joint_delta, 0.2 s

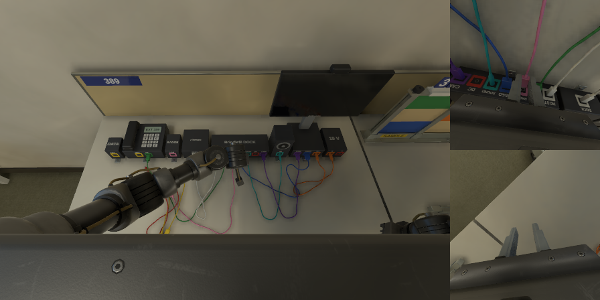R joints -11 79 -45 106 -36 -24 122, 197 -530 75, 0 1 -100, 42 91 1, 30. L joints 31 -2 -64 64 -19 -69 83, 514 -32 43, 38 1 -92, -1 100 0, 15. Torso joints 900. Base. Head 0 60. Camera 117 0 829, 50 0 -87, 0 -100 0

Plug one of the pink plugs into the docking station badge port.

L505493512482494506495485 B500500500 E500499
